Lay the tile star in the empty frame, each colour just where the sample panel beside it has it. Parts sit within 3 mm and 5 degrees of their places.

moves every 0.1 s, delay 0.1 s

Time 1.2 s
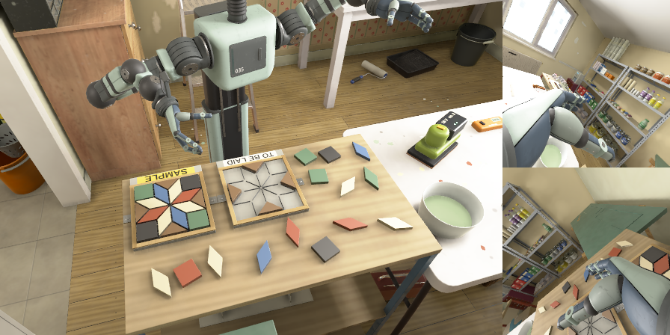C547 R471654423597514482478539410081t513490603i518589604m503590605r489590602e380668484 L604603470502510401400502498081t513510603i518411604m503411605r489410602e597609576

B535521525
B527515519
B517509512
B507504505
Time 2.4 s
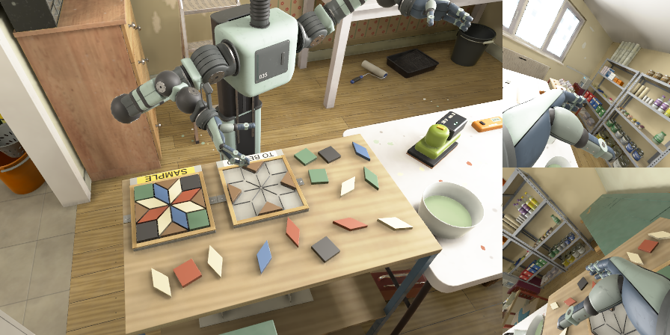C547 R492654416598514488484539409081t513490603i518589604m503590605r489590602e397668471 L621603471508510401400502492081t513510603i518411604m503411605r489410602e608609576

hold
hold
Ri499500500m500494500r500499500
Ri497500500m500472495r500483501
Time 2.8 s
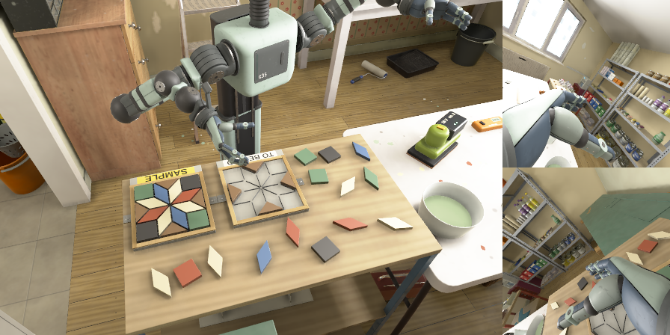C547 R492653416598514488484539409081t513490603i518589604m503588605r489590602e397668471 L621602472508510401400502492081t513510603i518411604m503411605r489410602e608609576

Ri496500500m501453477r501456489
Ri496500500m502458464r502448464
Rm502478467r502466456
Rm501493482r501489467
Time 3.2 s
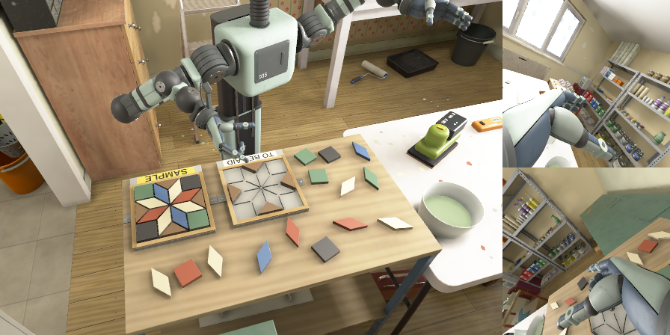C547 R492653416598514488484539409061t513490603i513589604m505538572r491534570e397668471 L621603472508510401400502492081t513510603i518411604m503411605r489410602e608609576

Rm500497493
Rm500499496r500500495
hold
Rm500501498 Li499500500m500506500r500501500
Li498500500m500528495r500517501
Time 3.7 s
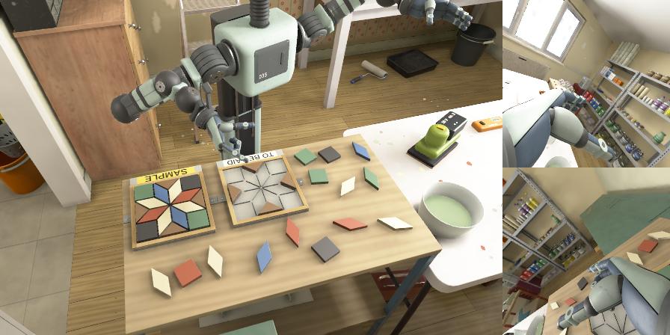C547 R492653416598514488484539409061t513489603i513589604m505536563r491534555e397668471 L621603472508510401400502492081t513510603i518411604m503411605r489410602e608609576

Li496500500m501547477r501544490
Li496500500m502542464r502552464
Lm503522468r502535457
Lm501506482r501511467
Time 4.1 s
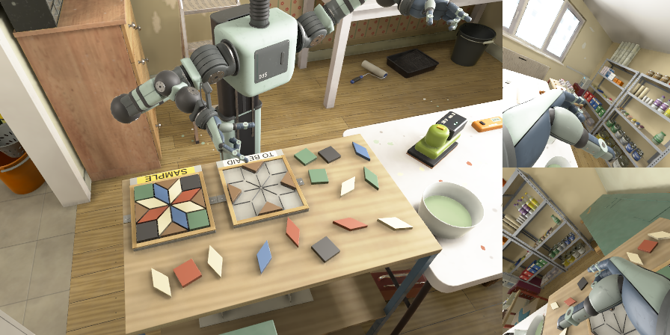C547 R492653416598514488484539409061t513489603i513589604m505537562r491534555e397668471 L621603472508510401400502492062t513510603i513411604m505461577r491463579e608609576

Lm500502493
Lm500501495r500500494
R501500501500500501500t500502501i500494502 L498501501t500499501i500502501r500500498
R510504498499501504500t500505501i500491499 L491507500503503500500t500495501i500505501
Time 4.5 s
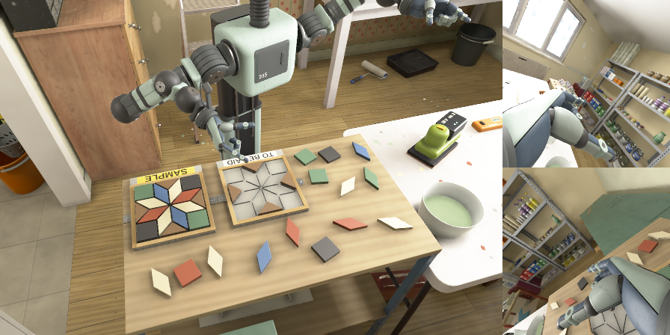C547 R492653416598514488484539409061t513489603i513589604m505537562r491534555e397667471 L621603472508510401400502492060t513511603i513412604m505464564r491466556e608609576

R522509495498502508500t500508501i500488495 L481515497506507500500t500492501i500508498
R533515493498502511500t500509497i500490489 L474523495507509501500t500490497
R539519491498503513500t500510494i500491488 L469530492509510501500t500490493i500505494
R541522490498503514500t500507494i500497494 L467534491509511500500t501494498i500502500
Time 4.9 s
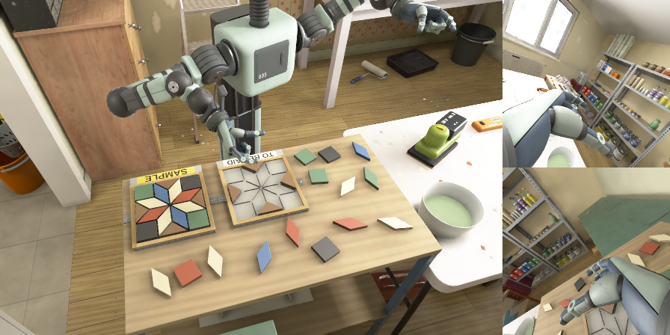C547 R502659413595526486477534409044t512498603i513573597m505537562r491534555e403647460 L612611470498519402400502502047t512502603i513421603m505464562r491466556e608609575

R540523490498503514500i500497496e550443467 L467537490509511499500t501500503i500505501m500500498r500500498
R540524491498503513500t501498491i500497498e558453470 L467538491509511499500t500511499i500501497m500499500r501500500
R540524491498502513500t499501489i500497499 L467538491509511499500t500508498
R538524491498502514500t500503493 L468538492509511498500t500501496m500500501r500500501
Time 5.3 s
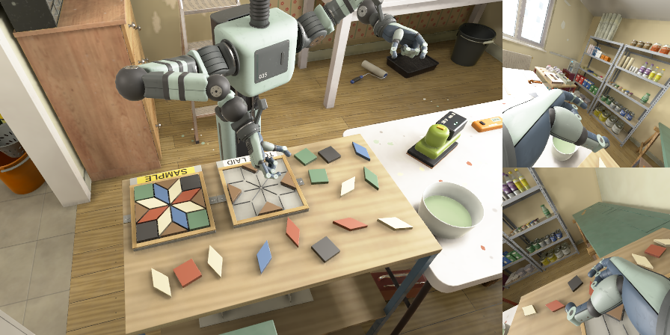C547 R520670407587545481467526409035t513505598i513568591m505537562r491534555e427625447 L597628465483532407402502519044t513501605i513426600m505463562r492466555e608608570

R538525491499503514500t500504494 L468539493509511498500t500496494
R539526491499503514500t500503497 L469540493509511498500t500496494
R538526492499503514500t500501499i500499500 L470540494509511498500t500497501i500504500e503505475
R538527492500503514500t500502500i500497499m500500499r500500499 L469540494509511497500t500501500i499500500
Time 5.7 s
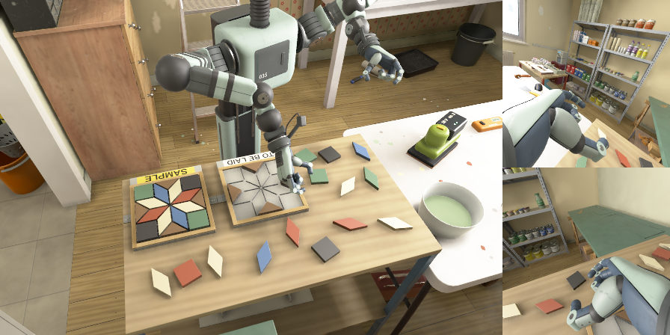C547 R537682402575562477459518411030t513510591i513567592m505537562r491534555e458618442 L583645462470545416406501534041t513498599i513424598m505463562r492466556e608608561

R537528491500502513500t500500499i500500499m501500500r501500500 L468541495508511497500t500500498
R536529491500502513500t500499500m501500500r500500501 L469541496508511496500i500498500
R535529491500503513500t500502499i500502500m500500501r500500501 L468541497508511496500
R534530492500503514500i500501501m499500500 L469541498508511495500
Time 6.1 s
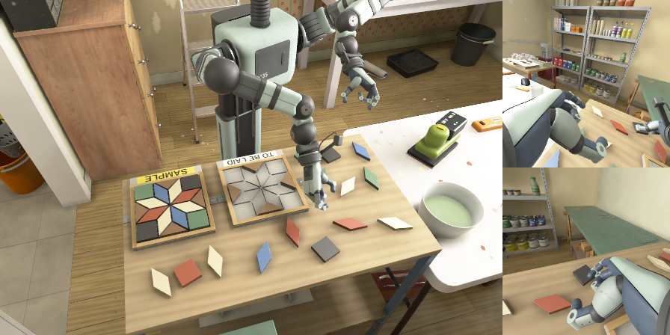C547 R553696397560576475452509413029t513510591i513566591m506537562r492534556e486624444 L569664460460557428413501549041t513497598i512424598m505463562r492466556e607610548

R532531492501503513500 L469541499508511495500e496514464
R524527494501502511500 L470542500507510495500
R515522497501502510500 L469543501507511495500
R506511498 L469542502507511495500
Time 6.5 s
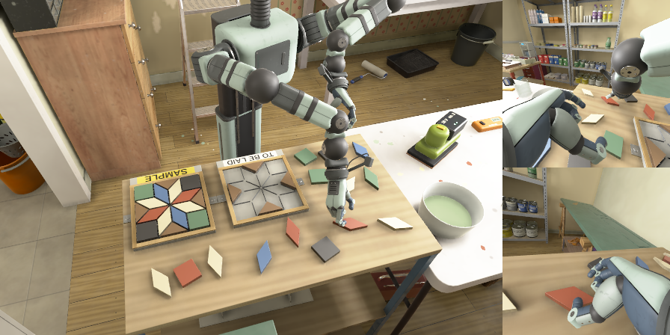C547 R565709394544586475448502414027t513512590i513567592m505537562r492534556e506637452 L557683460454567442422501563041t513497598i513424598m505463562r492466556e603615531

L470542503507510494500
L471542505507510494500e491526468
R497499501500500500500 L473539505506511494500e494529474
L481533504505510494500e498525483
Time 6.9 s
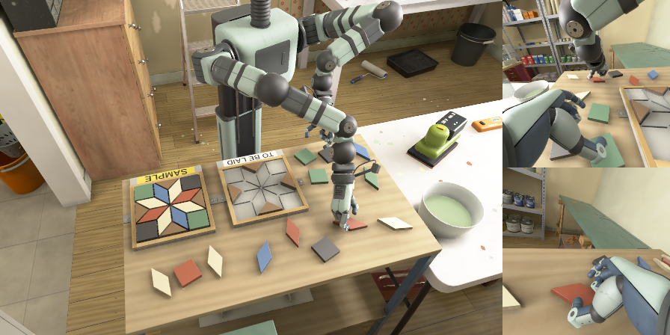C547 R566711394541588475447501415027t513512590i513567592m505537562r492534556e508639453 L544702462452577457433500575041t513497598i513424598m505463562r492466556e598625518

R500499501 L488525504505508495500e500519490
L494513503503504497500
L497504502
hold
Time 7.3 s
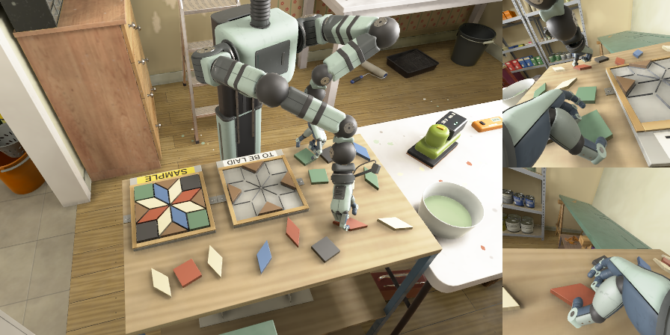C547 R566711394541588475447501415027t513512590i513567592m505537562r492534556e508639453 L540711464454582466441500581041t513497598i513424598m505463562r492466556e597630514

hold
hold
hold
R498499501
R498499502 L498498502
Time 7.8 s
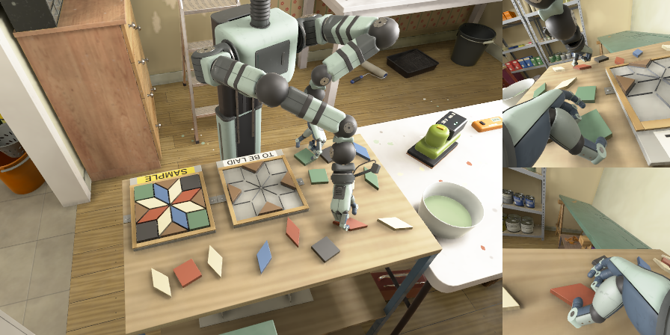C547 R566711394541588475447501415027t513512590i513567592m505537562r492534556e508639453 L540711464454582466441500580041t513497598i513424598m505463562r492466556e597630514

hold
hold
hold
R500504501
R501510502499501499500
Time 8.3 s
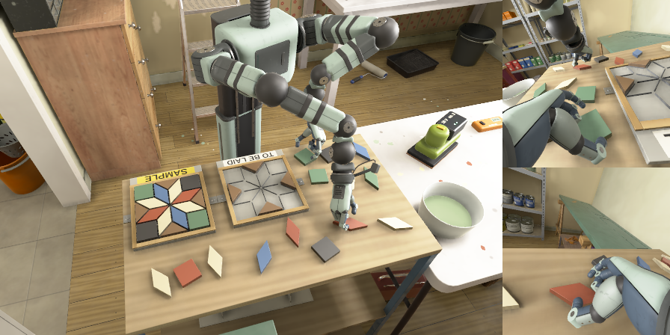C547 R566711394541588475447501415027t513512590i513567592m505537562r492534556e508639453 L540711464454582466441500580041t513497598i513424598m505463562r492466556e597630514

R501511502
R500507501500501500500t500501500i500498500
R498503501t501504500i501495500
R498501501
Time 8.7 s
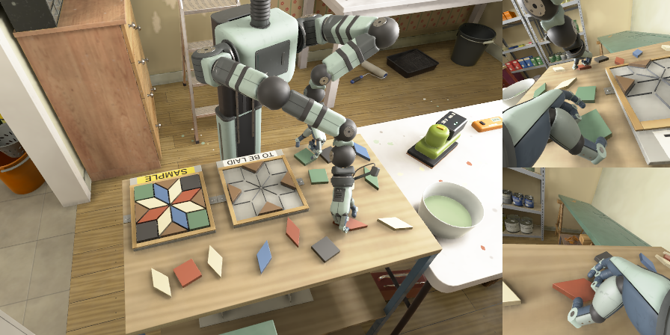C547 R566715394541588474446501416026t513513590i513566592m505537562r492534556e509642453 L540711464454582466441500580041t513497598i513424598m505463562r492466556e597630514

Rt501504500i501495500
Ri500496500
Rt499498500i499499499
Rt499501500i500497499m500500499r500500498
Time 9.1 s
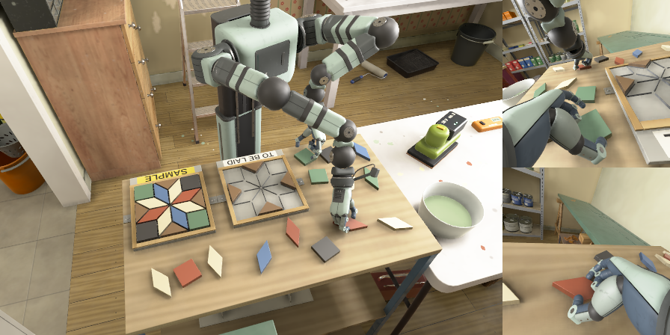C547 R566716394541588474446501416022t514515591i514562592m505537562r492534556e509642453 L540711464454582466441500580041t513497598i513424598m505463562r492466556e597630514

R499500501i501497499m501500497
R498499501t500504499i500496499r500500497
R495492502500498500500t501505499i501495499m500500497
R490484503500496500500t501506499i501494499m500500497r500500498
